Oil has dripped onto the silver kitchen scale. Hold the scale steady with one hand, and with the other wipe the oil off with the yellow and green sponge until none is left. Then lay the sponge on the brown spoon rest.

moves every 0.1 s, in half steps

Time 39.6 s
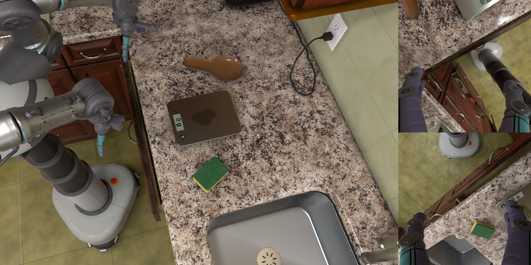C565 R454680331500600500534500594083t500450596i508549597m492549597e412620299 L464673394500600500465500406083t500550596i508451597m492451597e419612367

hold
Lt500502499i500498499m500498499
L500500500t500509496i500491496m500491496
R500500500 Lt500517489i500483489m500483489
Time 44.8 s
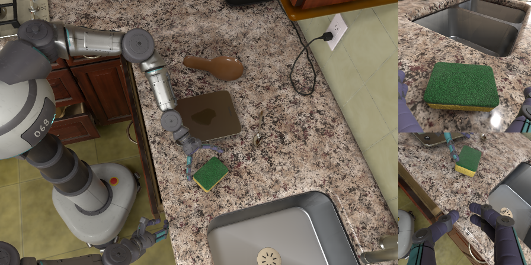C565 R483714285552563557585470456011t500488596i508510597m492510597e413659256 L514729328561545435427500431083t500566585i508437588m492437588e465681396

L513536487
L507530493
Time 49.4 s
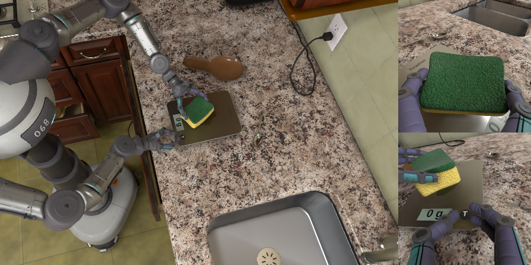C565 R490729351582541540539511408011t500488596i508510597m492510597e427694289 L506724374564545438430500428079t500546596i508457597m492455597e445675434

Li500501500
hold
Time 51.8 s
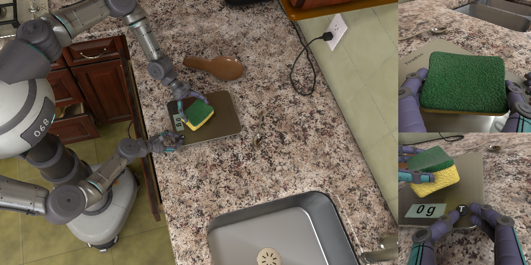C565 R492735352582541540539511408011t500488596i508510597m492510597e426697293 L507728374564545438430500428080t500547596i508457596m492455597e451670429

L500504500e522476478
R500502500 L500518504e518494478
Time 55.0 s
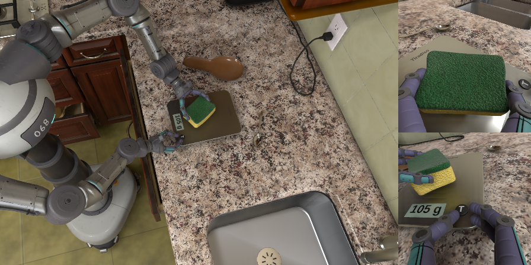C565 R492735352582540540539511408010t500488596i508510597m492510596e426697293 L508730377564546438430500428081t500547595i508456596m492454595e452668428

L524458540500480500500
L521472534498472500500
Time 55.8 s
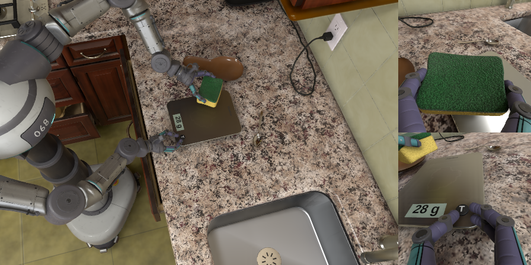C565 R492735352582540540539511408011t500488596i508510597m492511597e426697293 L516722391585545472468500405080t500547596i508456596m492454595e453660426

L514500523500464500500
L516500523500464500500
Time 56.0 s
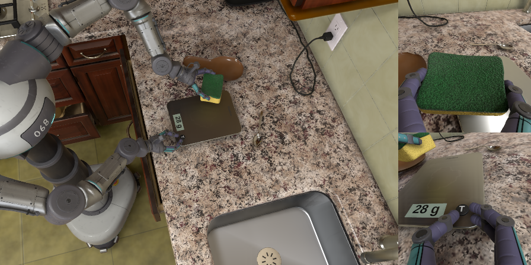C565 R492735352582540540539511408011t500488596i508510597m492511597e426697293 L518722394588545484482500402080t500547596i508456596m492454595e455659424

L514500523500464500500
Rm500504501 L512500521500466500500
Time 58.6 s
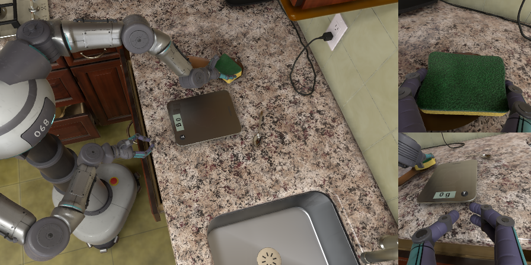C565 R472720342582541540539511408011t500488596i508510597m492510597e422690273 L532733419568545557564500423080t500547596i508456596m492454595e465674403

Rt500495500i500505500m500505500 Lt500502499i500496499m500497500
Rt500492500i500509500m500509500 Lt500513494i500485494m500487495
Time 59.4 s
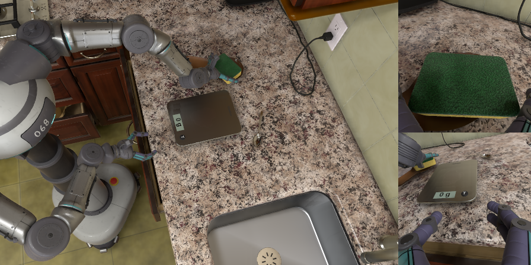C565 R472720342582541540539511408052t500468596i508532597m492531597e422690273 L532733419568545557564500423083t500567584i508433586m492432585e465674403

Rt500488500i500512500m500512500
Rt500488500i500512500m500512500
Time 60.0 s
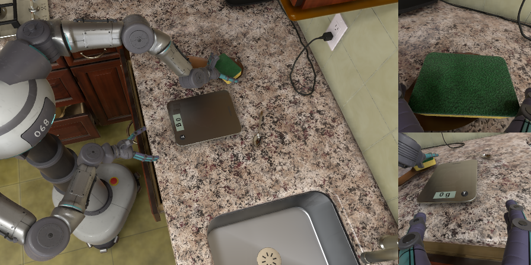C565 R472720342582541540539511408083t500451596i508549597m492549597e422690273 L532733419568545557564500423083t500567585i508433586m492436587e465674403

Rt500499500
L498498500
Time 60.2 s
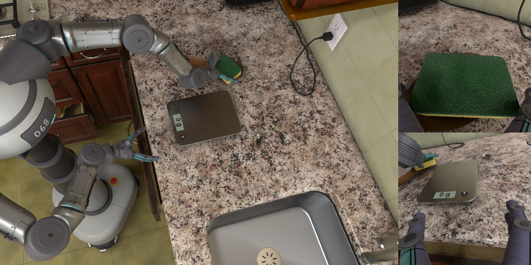C565 R472720342582541540539511408083t500450596i508549597m492549596e422690273 L532733419568545557564500423083t500567585i508433586m492436587e465674403

L496486496
L494472495
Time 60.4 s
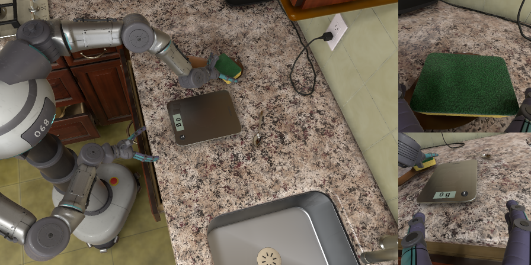C565 R472721342582541540539511408083t500450596i508550597m492549596e422690273 L532733419568545557564500423083t500567585i508433586m492436587e465672403

L487456489
L481442486
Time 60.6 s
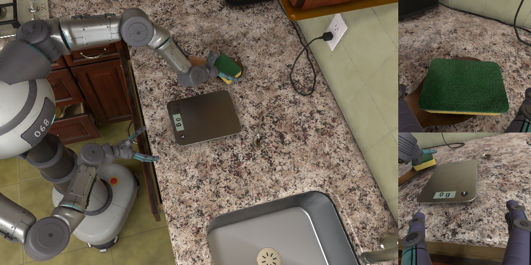C565 R472721342582541540539511408083t500450596i508550597m492549596e422690273 L531728417568545557564500423083t500567585i508433586m492436587e465668405

L474432480
L472432478
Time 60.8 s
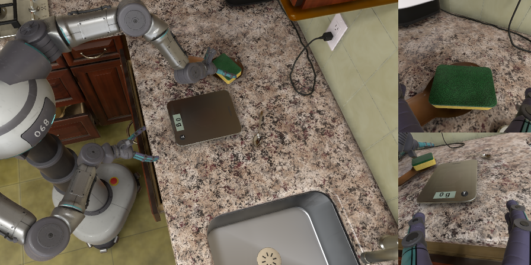C565 R472720342582541540539511408083t500450596i508550597m492549596e422690273 L528720415568545557564500423083t500567585i508433586m492436587e464661408

L478446482
L485464489
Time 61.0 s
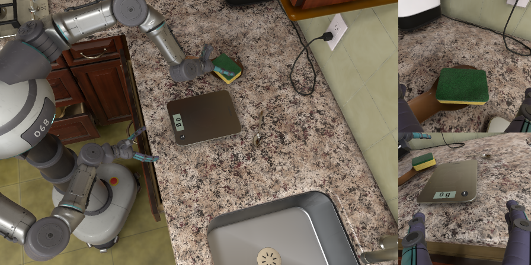C565 R472720342582541540539511408083t500450596i508550597m492549596e422690273 L526714413568545557564500423083t500567585i508433586m492436587e462656410

L492482495
hold
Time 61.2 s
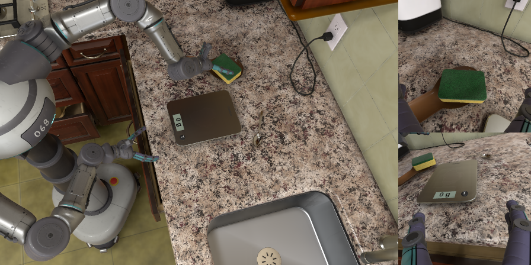C565 R472721342582541540539511408083t500450596i508550597m492549596e422690273 L525712413568545557564500423083t500567585i508433586m492436587e462654411

hold
hold
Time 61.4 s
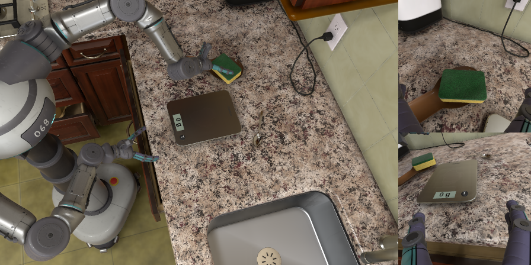C565 R472721342582541540539511408083t500450596i508550597m492549596e422690273 L525712413568545557564500423083t500567585i508433586m492436587e462654411

hold
hold
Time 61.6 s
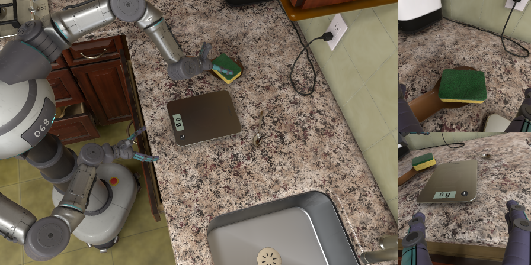C565 R472720342582541540539511408083t500450596i508550597m492549596e422690273 L525712413568545557564500423083t500567585i508433586m492436587e462654411

hold
hold
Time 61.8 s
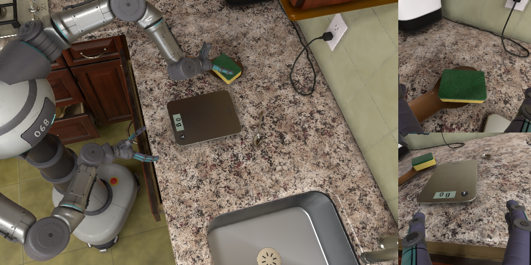C565 R472720342582541540539511408083t500450596i508550597m492549596e422690273 L525712413568545557564500423083t500567585i508433586m492436587e462654411

hold
hold
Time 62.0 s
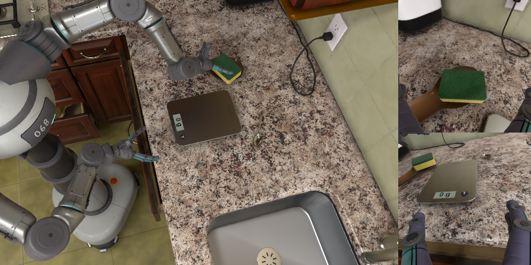C565 R472720342582541540539511408083t500450596i508550597m492549596e422690273 L525712413568545557564500423083t500567585i508433586m492436587e462654411

hold
hold
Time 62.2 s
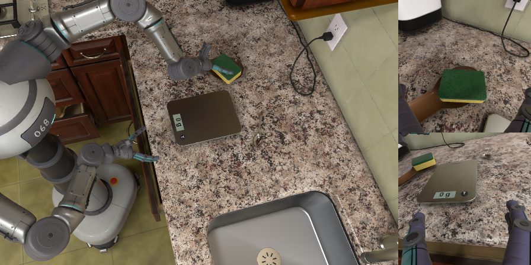C565 R472720342582541540539511408083t500450596i508550597m492549596e422690273 L525712413568545557564500423083t500567585i508433586m492436587e462654411

hold
hold
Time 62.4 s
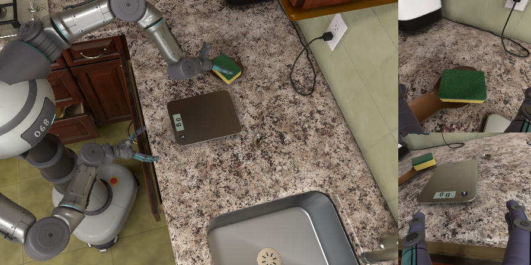C565 R472720342582541540539511408083t500450596i508550597m492549596e422690273 L525712413568545557564500423083t500567585i508433586m492436587e462654411

hold
hold
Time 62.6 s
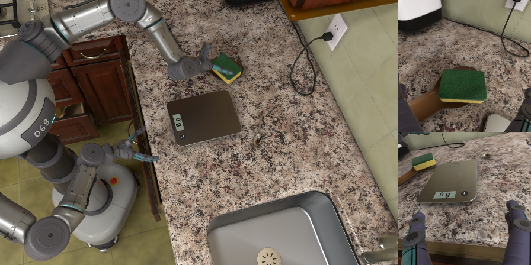C565 R472720342582541540539511408083t500450596i508550597m492549596e422690273 L525712413568545557564500423083t500567585i508433586m492436587e462654411

done
